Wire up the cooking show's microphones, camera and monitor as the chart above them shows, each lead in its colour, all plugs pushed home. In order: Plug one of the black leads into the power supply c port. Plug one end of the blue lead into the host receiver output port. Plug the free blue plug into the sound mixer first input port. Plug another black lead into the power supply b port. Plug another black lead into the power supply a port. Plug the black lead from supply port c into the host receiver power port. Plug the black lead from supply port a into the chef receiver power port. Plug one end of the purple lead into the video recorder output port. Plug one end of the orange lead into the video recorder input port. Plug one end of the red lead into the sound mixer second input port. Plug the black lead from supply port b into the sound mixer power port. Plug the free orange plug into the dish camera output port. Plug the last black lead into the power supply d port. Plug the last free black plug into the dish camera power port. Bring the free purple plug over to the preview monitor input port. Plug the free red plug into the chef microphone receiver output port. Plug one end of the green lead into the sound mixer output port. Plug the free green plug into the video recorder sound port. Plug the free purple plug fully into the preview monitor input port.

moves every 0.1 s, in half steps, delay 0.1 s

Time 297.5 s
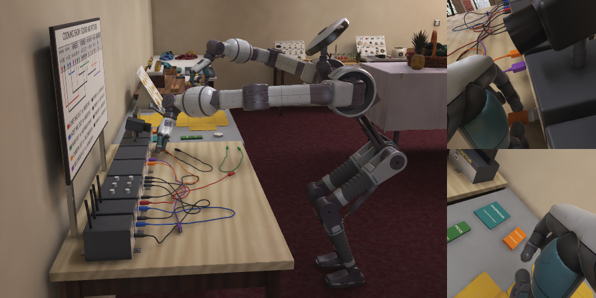C517 R467619919500600500411500455004t524541634i526576636m508554593e582587995 L424668765468594490478503598005t520460632i527426636m509444578e537600747

L490498497
L493502497
L498504497
hold
L499506496
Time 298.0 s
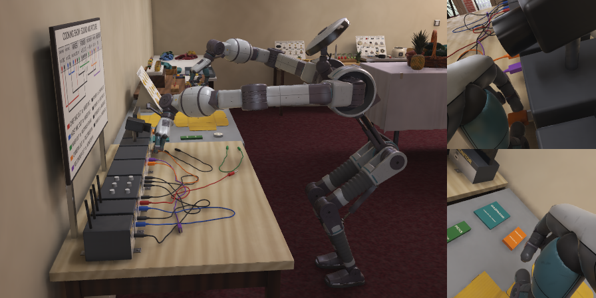C517 R467619919500600500411500455004t524541634i526576636m508554593e582586995 L423668765470595490478503597005t520460632i527426636m509444578e536601751

L496504498
Lt502492497i501510494
L496498501504502502500t503489496i502512493
L494498502506502501500t503487495i502514492
L494498502497502500500t503485494i503516491
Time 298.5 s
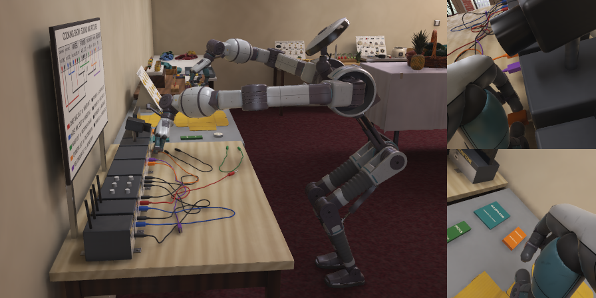C517 R467619919500600500411500455004t524541634i526576636m508554593e582587995 L422669765469595492479502598005t520460632i527426635m509444578e536601750

L492500503492502499500t504483493i503517489
L491502504497502500500t505481492i504519488
L491502501506502501500
L490500500506502501500t505482492
L488500501500502500500
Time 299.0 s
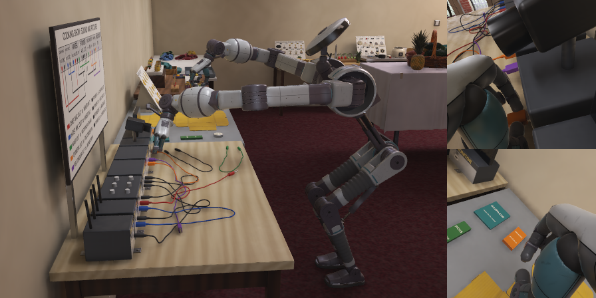C517 R468619919500600500411500454004t524541634i526576636m508554593e582587995 L422669765469595492480502598004t519460632i528426636m509444578e536601751

hold
L490502503
L488502501
L488502501
L488502501
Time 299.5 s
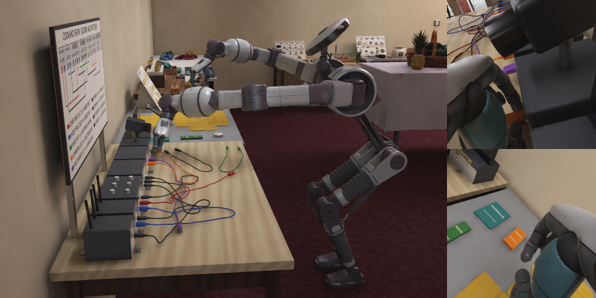C517 R468619919500600500411500455004t524541634i526576636m508554593e582587995 L421668765469595491481503598004t517459632i528426636m509444578e536602752

L487502502
hold
Lt509482492i502519489
hold
hold
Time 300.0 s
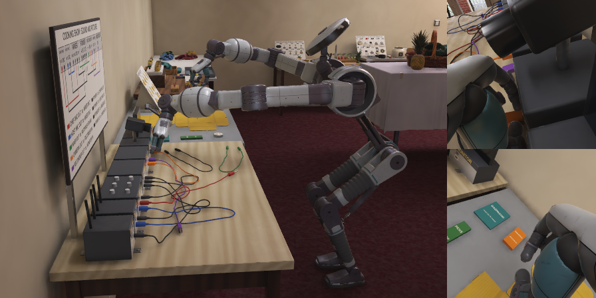C517 R468619919500600500411500454004t524541634i526576636m508554593e582587995 L421669765469595491480503598003t520459632i534426635m509444578e535602753

hold
Li494516490
Lt503487494i493514491
Lt501496498i497504498
Lt502501500i502500500
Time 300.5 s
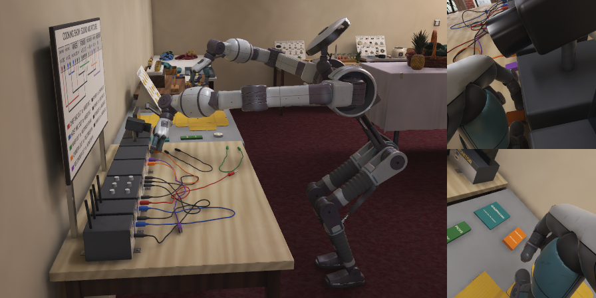C517 R468619919500600500411500455004t524541634i526576636m508554593e582586995 L420668765468594491478502597004t519459632i531426635m509444578e535602752

Lt503502501
Li504501500
Lt501502500i503500500
Lt501503500i500495501m500501505
Lt501504500i497493501m500501507
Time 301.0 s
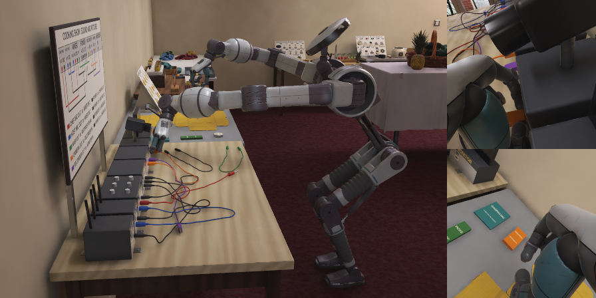C517 R468619919500600500411500455004t524541634i526576636m508554593e582587995 L421669765469595491478502598007t522462633i535426635m509444578e535602752

Lt501503500i497492501m500501506
Lt501500500i498493501
L493500497499504498500t500499500
L501500494i500496502
L511500495t501497499i495502500m500501507e504492482
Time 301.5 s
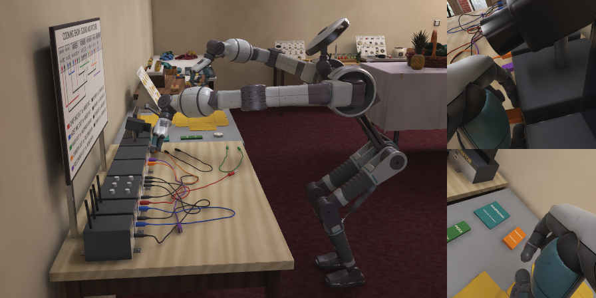C517 R468619919500600500411500455004t524541634i526576636m508554593e582586995 L420669766469594491480503598011t523464633i531419635m509445585e535602753

L520502498t502493497i497508497m500501503e508488474
L528500502t502489496i498513495m500500498
L530496503t500502502i499499501m500500503
L526498501t500504502i499496502m500500505
L513500501t500505502i499495502
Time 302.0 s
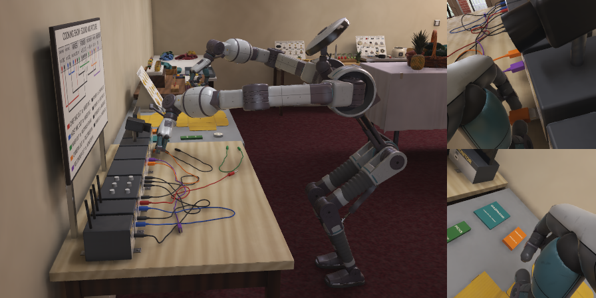C517 R467619919500600500411500455004t524541634i526576636m508554593e582586995 L426668765469594491481503598006t524461632i526422634m509446589e537600747

hold
Lt500501500i500499500
L501500502t500499500i500501500
hold
Lt500497500i500503500
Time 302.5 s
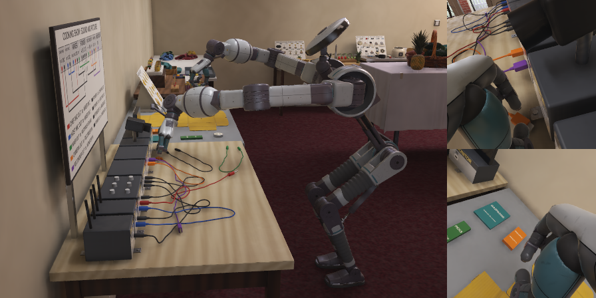C517 R467619919500600500411500455004t524541634i526576636m508554593e582586995 L427669766469595491481503598011t524464633i526419636m509446593e538600745

Lt500496500i501505500
Li501505500
Li501505500
Lt500498500i500505500
Lt500497500i500505500
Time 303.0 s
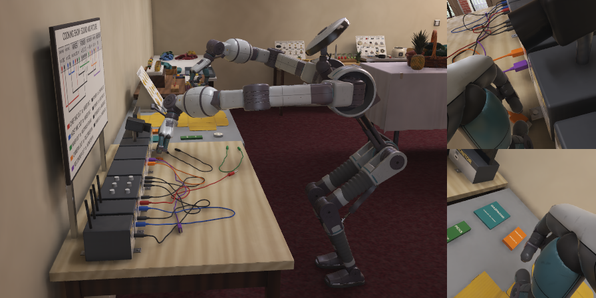C517 R467619919500600500411500455004t524541634i526576636m508554593e582586995 L427669766469595491481503598004t524460634i527426636m509446593e538600745

Lt500497500i501505500
Lt500496500i501506500
Lt500496500i501505500
Lt500496500i500504500
Lt500495500
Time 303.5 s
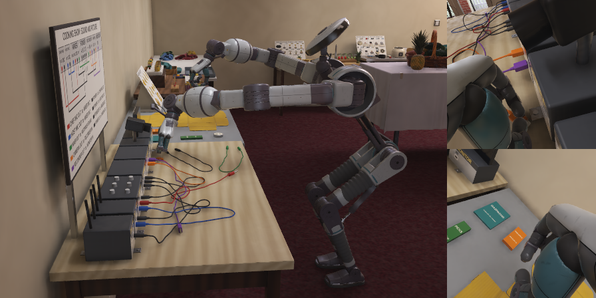C517 R467619919500600500411500455004t524541634i526576636m508554593e582586995 L427669766469595491481503598000t524455634i528434636m509446593e538600745

L497500500t500495500
Lt500495499
L496500501t501498498i501503498m500500499
L496498501m500500497
L494498499t500499498m500501496
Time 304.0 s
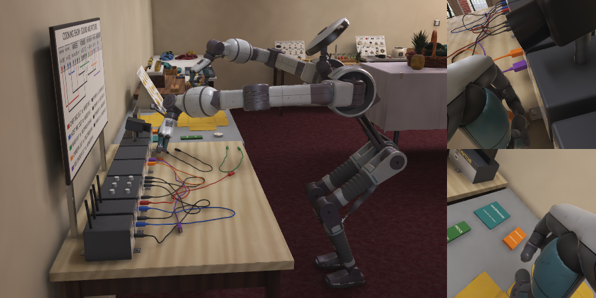C517 R467619919500600500411500455004t524541634i526576636m508554593e582586995 L426669766469595491481503598000t524451633i528435636m509446592e538600746

Lt500498499i500502499m500500496
L497500500m500500496
hold
L498500501
Lm500500499
Lt500499499
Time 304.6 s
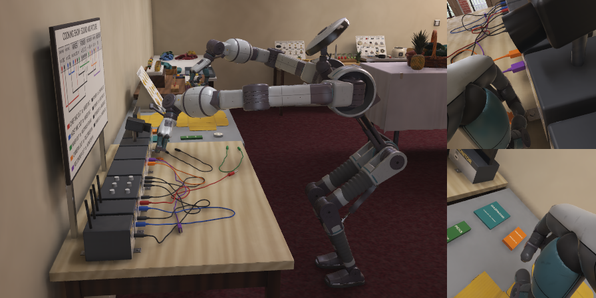C517 R467619919500600500411500455004t524541634i526576636m508554593e582586995 L425668765469595491481503598000t524452633i528435635m509446586e537600747

hold
L504496499i500500499
L516484501500502500500t500504500i499494500m500500502
L526474498500506500500t500512501i498485501m500500503
L531478488501516502500t500516501i498482500e525474440
L528486477503526500500i498486500m500500503e533474426
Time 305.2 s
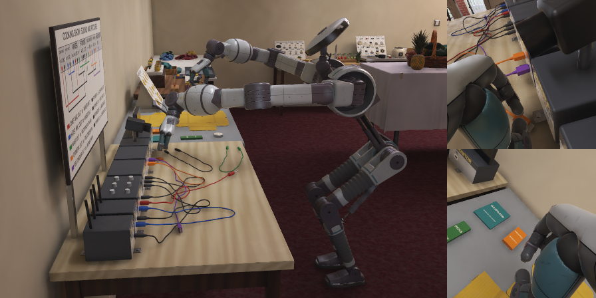C517 R467619919500600500411500455004t524541634i526576636m508554593e582586995 L429665765468595492484503599003t524459633i527425636m509446588e539598743

L524490472503532500500t500506500m500500505
L526492474503534500500i500498500
L526490474503534500500
L527490473503534500500
L526492471503536500500e552484428
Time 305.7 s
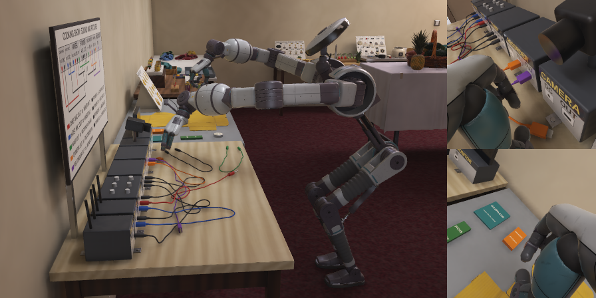C517 R467619919500600500411500455004t524541634i526576636m508554593e582587995 L435662759467594502513502599017t524468634i526415635m509446593e549593723

L526494474503534500500e552488432
L522492476503530500500e550496439
L519494481503526500500e542498452
Re500498500 L512494486503518500500
L509496491503512500500
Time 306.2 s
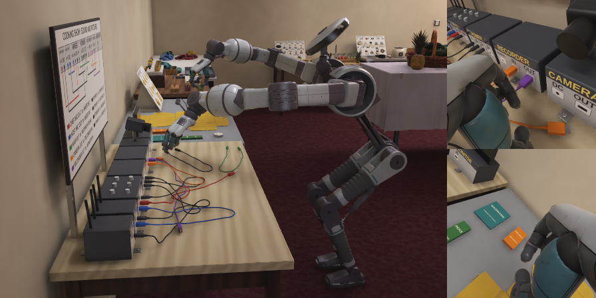C517 R467619919500600500411500455004t524541634i526576636m508554593e582586995 L441660754469594512539501592017t524468634i526415635m509446593e561591707

hold
hold
hold
hold
L486510505500502500500
L472524513500506500500
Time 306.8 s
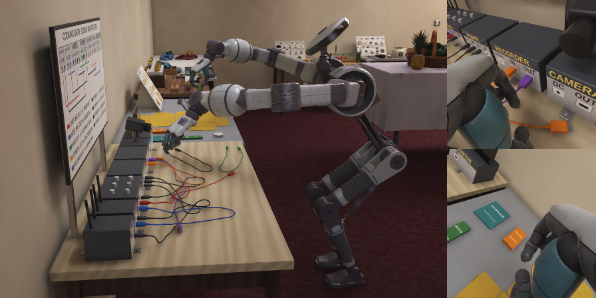C517 R467619919500600500411500455004t524541634i526576636m508554593e582586995 L442660753469594514542500591017t524468634i526415635m509446593e564591704

L458536521500508500500e471512531
L453540524500508500500
L458540521501508502500
L467540516501506502500
L480534510
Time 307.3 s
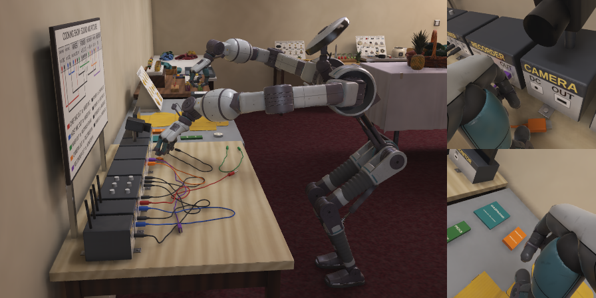C517 R467620919500600500411500455004t524541634i526576636m508554593e582586995 L433669758471594516548500588017t524468634i526415635m509446593e557595711

L489534505498502501500
L496528501
L500524503e498508501
L501514502501500502500
hold
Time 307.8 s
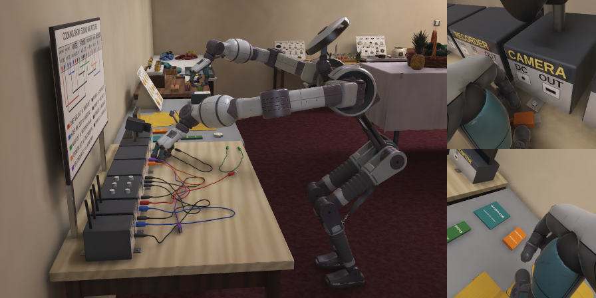C517 R467619919500600500411500455004t524541634i526576636m508554593e582587995 L430676759470594517549500587017t524468633i526415635m509446593e555600714

hold
hold
Lt500499500i500502500
Lt499495500i500505500
hold
Li501505500
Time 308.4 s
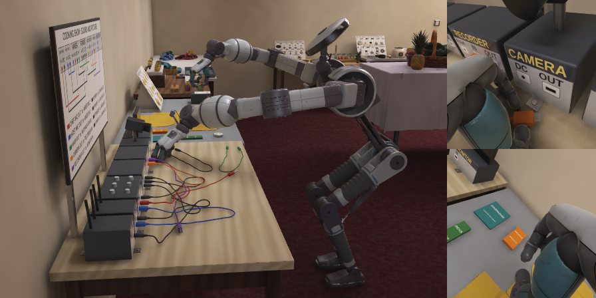C517 R468619919500600500411500455004t524541634i526576636m508554593e582587995 L430677760470594517549500587014t524467633i526418635m509446593e555600714

Li501505500
hold
Lt500498501i500504501
Lt500502500i499500500
Lt501495498i501506497m500500498
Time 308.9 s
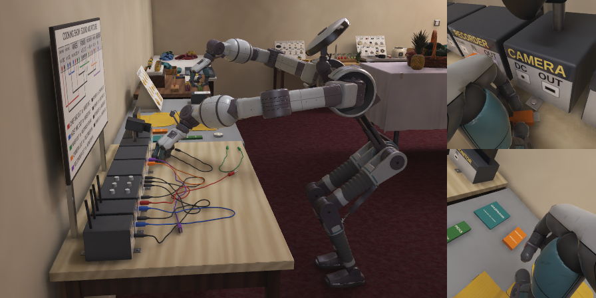C517 R468619919500600500411500455004t524541634i526576636m508554593e582587995 L430677760470594517549500587007t524463633i527424635m509446593e555600714

Lt501487494i502513492m500501496
Lt502481492i504517490
L499496498i503516491m500500496
L499488498t501481492i503518491m500500496
L500474500t500483493m500500496
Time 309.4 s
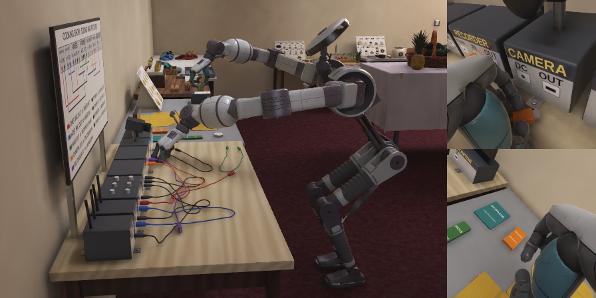C517 R467619919500600500411500455004t524541634i526576636m508554593e582587995 L430677760470594517549500587004t526461632i529426634m509447589e555600714

L501464502t501486494i503514493m500500496e503480498
L500454500t501490496i502511495m500500496e503474498
L500454500t501492497i501509496m500500496e505476496
L502472499m500500496e502486499
Lm500499497
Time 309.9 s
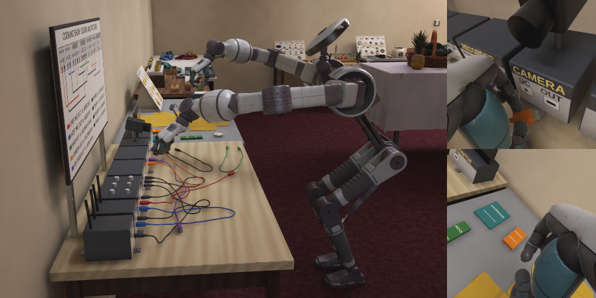C517 R467619919500600500411500455004t524541634i526576636m508554593e582587995 L430668760470594517549500587004t524461633i527426635m509446582e556595713

hold
L500502500
Lm500498499
L501498502500498500500
L504498505500492500500
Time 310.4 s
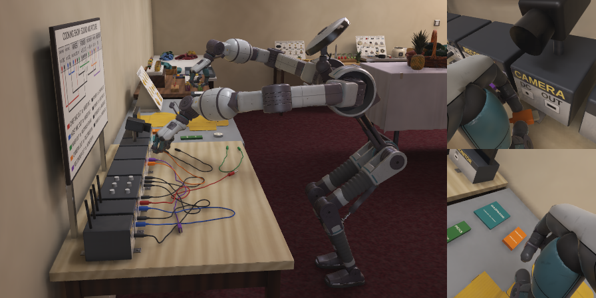C517 R467619919500600500411500455004t524541634i526576636m508554593e582587995 L430666759470594517549500587005t524461633i527426635m509444579e556594713

L506496508501484502500
L511494512501476502500
L513494515501470502500
L516492518500464503500i502510495e481496529
L517492517501462504500t501489496i502512494e476490535
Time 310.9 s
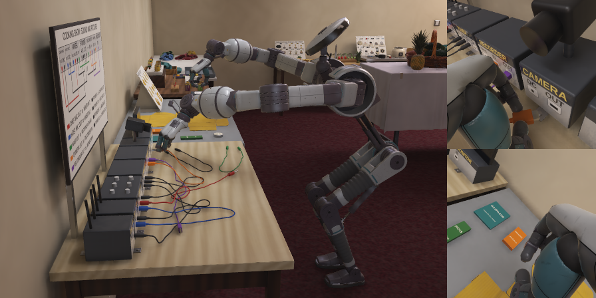C517 R467619919500600500411500455004t524541634i526576636m508554593e582587995 L432665762466593512532499595006t524461633i527426635m509444579e554595716

L517490520500462503500t502487495i503514493e475494538
L516490518500464503500t501485493i503515491e474500539
L515494517500466503500t502483492i504517490e475502538
L511494512500470503500t502481491i504519489
L508494511498478501500
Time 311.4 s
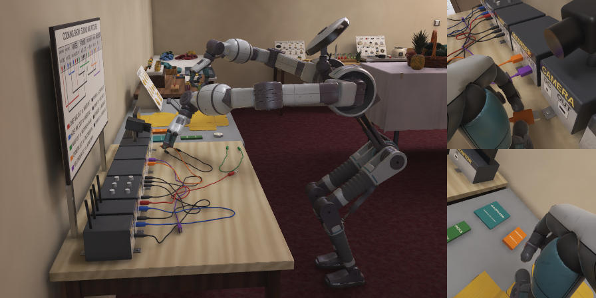C517 R467619919500600500411500455004t524541634i526576636m508554593e582587995 L436663765460591501501499600005t524461633i531426635m509444579e548594724

L507498507499486498500t503480491i500520489
L504498505499492498500
L500500500t503483493i504517491m500500499
Lt502488495i502513493m500500498
Lt501491496i500510494
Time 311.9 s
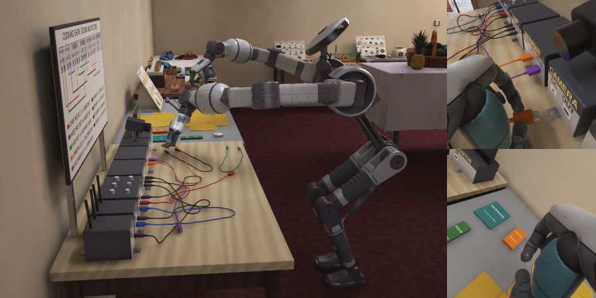C517 R467619919500600500411500455004t524541634i526576636m508554593e582586995 L437662767460592497491500600005t524460633i531427636m509444578e546594728

Lm500501500
Lt502490496m500500501
hold
hold
L487506499499494498500
L474514499499486496500
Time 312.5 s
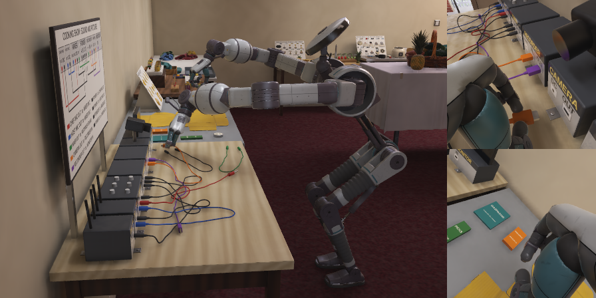C517 R467619919500600500411500455004t524541634i526576636m508554593e582586995 L437662766460592496491500600005t524461633i527426636m509444578e546594728

L466522500498482494500
L463524500497482492500t502489496i502511495m500500501
L466520500498486494500t502487494i502513493
L470514500t503485494i503515492
L482508499500496500500t503483493i503517491
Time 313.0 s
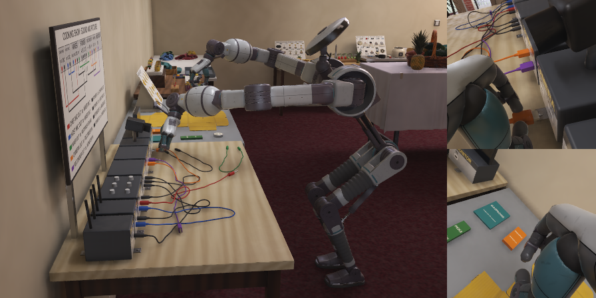C517 R467620919500600500411500455004t524541634i526576636m508554593e582586995 L428667766466594490478502597005t524461633i527426636m509444579e539599742

Li503516491
L500500500498500501500t503486494i503514492m500500499
L502500499t502490496i502511495
Li502510495
hold
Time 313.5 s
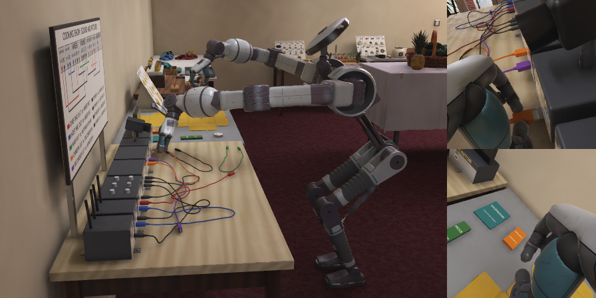C517 R467619919500600500411500455004t524541634i526576636m508554593e582586995 L427668766466594490477503597005t524461633i527426636m509444578e538601745

hold
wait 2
L493498500e497490510
L487496499499502498500e493494515
L486496501t502489496i502511494m500500501e493496517
L489502498t502490496e495504511
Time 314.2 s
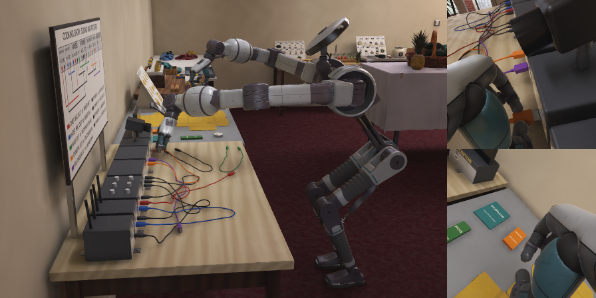C517 R467619919500600500411500455004t524541634i526576636m508554593e582587995 L425667766467594489478503597005t524461633i527426636m509444578e537599747

L490500500504502499500
L493502497506502501500i502510495
L492500499498502501500t502488495i502512493
L492502499492504499500t503486494i503514492
L490504500496504498500t503484493i503516491
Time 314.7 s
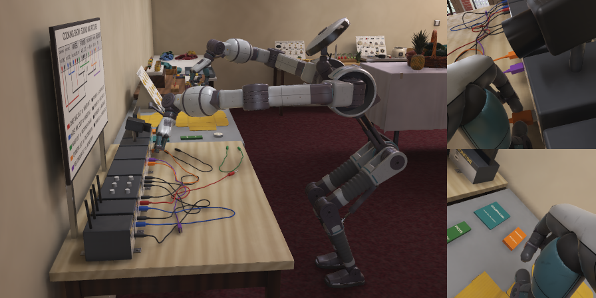C517 R468619919500600500411500455004t524541634i526576636m508554593e582587995 L424667765467594490479503598005t523461633i527426636m509444579e537600747

L490504500506502501500t504482492i504518490
L490504500506502501500t504481491i504520488
L490502500500502500500t505480491i504521488
L488502501i500521487
L490504500
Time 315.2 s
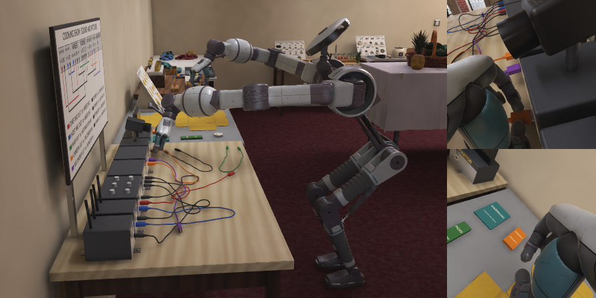C517 R468619919500600501411500455004t524541634i526576636m508554593e582587995 L423667765466594491481502598005t521460633i527426636m509444579e537600748

L490504500
L488504501
L487504499
L488504501499500498500
hold
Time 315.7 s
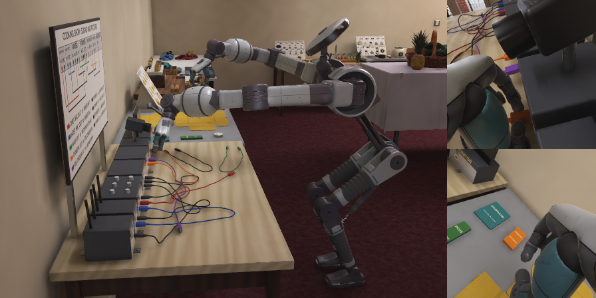C517 R468619919500600500411500455004t524541634i526576636m508554593e582587995 L422668765467594491481503598004t522460633i528426636m509444579e537601749

hold
L493502500500500500500
hold
Lt508481491
hold
L500502500
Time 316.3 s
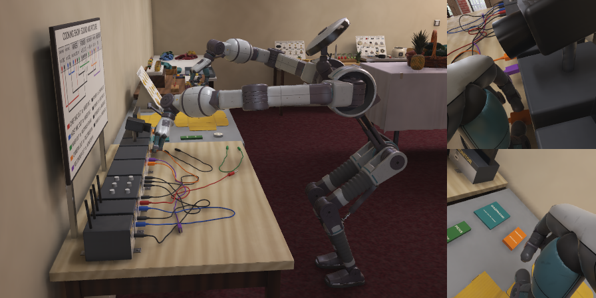C517 R468619919500600500411500455004t524541634i526576636m508554593e582587995 L422668765466594491481503598004t522460633i528426636m509444579e536601749

L504500499
L504500499
hold
hold
hold
Lt504485494i501516491
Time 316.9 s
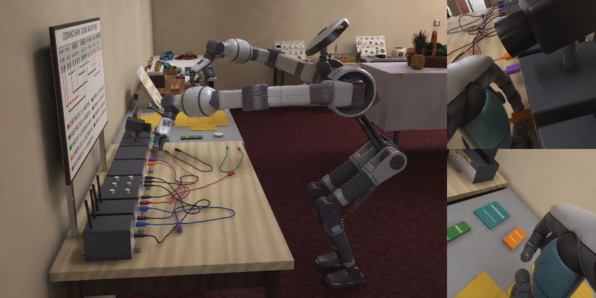C517 R467619919500600500411500455004t524541634i526576636m508554593e582587995 L422668765467594491481503598005t524460633i529426636m509444579e537600748

Lt501495498i500506497
Lt500500499i501500500
Lt500501500i501499500
hold
Lt500501500i500499500
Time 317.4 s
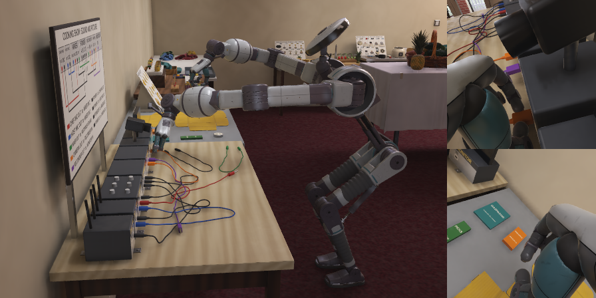C517 R467619919500600500411500455004t524541634i526576636m508554593e582587995 L422668765467594491481503598007t524462633i529425637m509444579e537600748

Lt500503500i500497500
Lt500505500i499493499m500501504
Lt500504500i498494499m500502508
Lt500501500i498497499m500502509
Lt500498500m500501509
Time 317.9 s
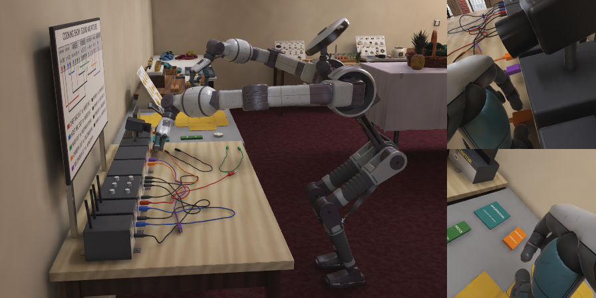C517 R467619919500600500411500455004t524541634i526576636m508554593e582587995 L422668765467594491481503598014t524467633i527419636m509445583e537600748

hold
Li500501500m500499504
hold
hold
L506482501i499499500
L514462502e508470484
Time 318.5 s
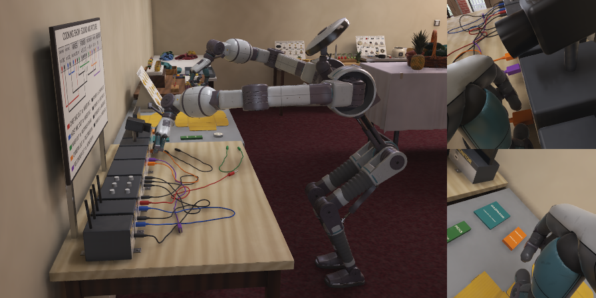C517 R467619919500600500411500455004t524541634i526576636m508554593e582587995 L422668765467594491481503598012t524465633i526419635m509445593e537600748

L528442504500502500500i500499500
L539436506500504500500t500501500
L541438505502514499500
L535448507502526499500
L524464505502534499500e531468440
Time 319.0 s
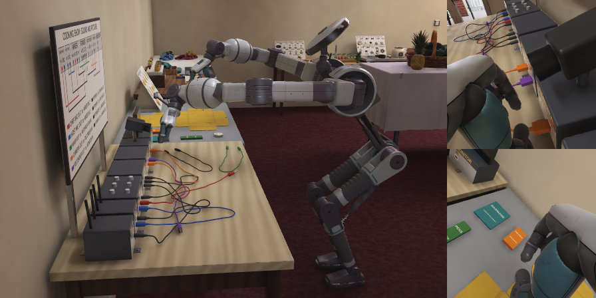C517 R467619919500600500411500455004t524541634i526576636m508554593e582586995 L430654766466594492486503599013t524465633i526418635m509445593e541592739

L515482507502536499500e532478445
L509490506502538499500e530488449
L509496506502538499500e529490452
L509494506502538499500
L512500506502538499500
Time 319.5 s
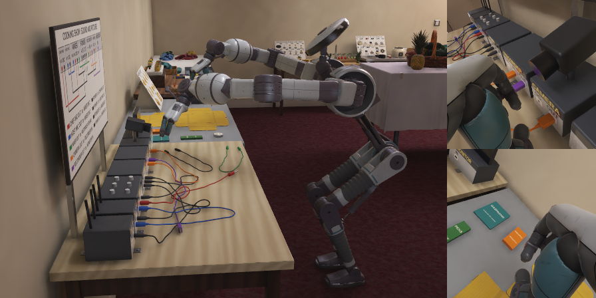C517 R467619919500600500411500455004t524541634i526576636m508554593e582587995 L434649769466594503518503598013t524465633i526418635m509445593e549586725

L511500505503538500500
L510502503503538500500
L510502503503538500500e531500458
L509500506502540499500
L509500506502540499500
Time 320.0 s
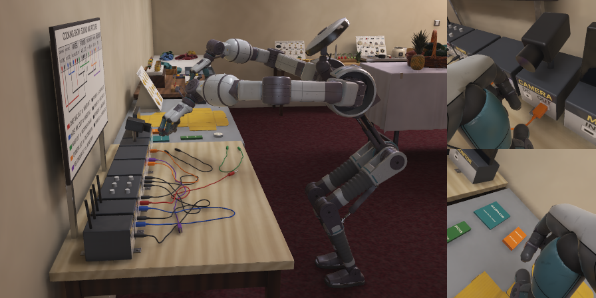C517 R467619919500600500411500455004t524541634i526576636m508554593e582587995 L437649771470594515549502587013t524465633i526418635m509445593e556586714

L509508506503538500500
L507518507504538499500
L508530504504538499500e525516470
L506540505502534499500
L506544505502530499500
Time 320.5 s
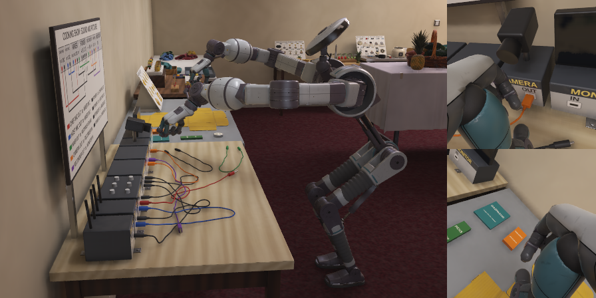C517 R467619919500600500411500455004t524541634i526576636m508554593e582587995 L439652773478594525576501565013t524465633i526418635m509445593e563589705

L505540504503524500500
L503530500503516500500
L502516499
L500504500
hold
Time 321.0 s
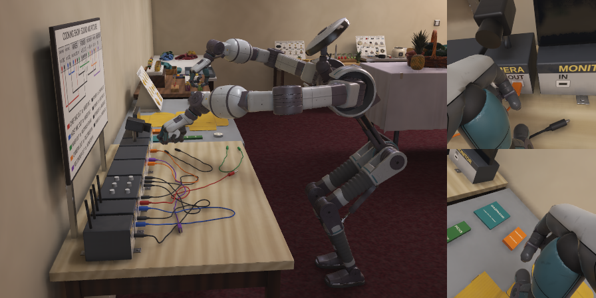C517 R467619919500600500411500455004t524541634i526576636m508554593e582587995 L441660774483594530587500550013t524465633i526418635m509445593e565594702

hold
L492512513
L486524528500498500500e476504525
L479536542498496501500
L477538546498496501500
